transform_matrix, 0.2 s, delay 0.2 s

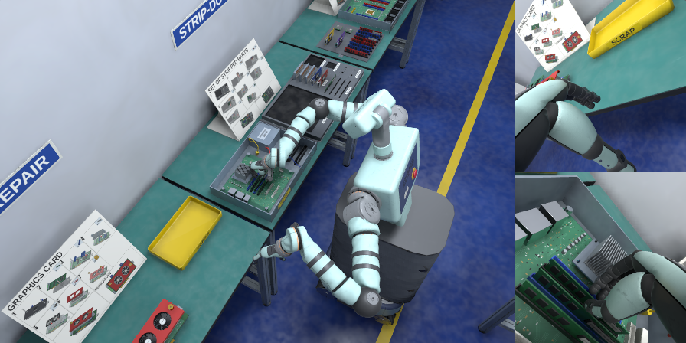R 559 137 44, 0 0 -100, 100 -3 0, 8, tips 13 29 104, 17 50 105, 3 50 105. L 319 489 113, 0 0 -100, -87 -50 0, 81, tips 13 10 103, 18 -89 104, 3 -90 105. Base. Camera -15 1029 1511, 32 -50 -80, -88 -47 -6
right matrix: 0.029 1.000 0.003 0.559 1.000 -0.029 -0.003 0.137 -0.003 0.003 -1.000 0.044; gripper: 0.008; thumb: 0.013 0.029 0.104; index: 0.017 0.050 0.105; middle: 0.003 0.050 0.105
left matrix: 0.501 -0.865 -0.004 0.319 -0.865 -0.501 0.001 0.489 -0.003 0.004 -1.000 0.113; gripper: 0.081; thumb: 0.013 0.010 0.103; index: 0.018 -0.089 0.104; middle: 0.003 -0.090 0.105
base: 0.000 0.000 0.000

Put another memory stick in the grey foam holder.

right matrix: 0.029 1.000 0.003 0.558 1.000 -0.029 -0.003 0.136 -0.003 0.003 -1.000 0.039; thumb: 0.013 0.029 0.105; index: 0.018 0.049 0.105; middle: 0.003 0.049 0.105
left matrix: 0.501 -0.865 -0.004 0.319 -0.865 -0.501 0.001 0.489 -0.002 0.003 -1.000 0.113
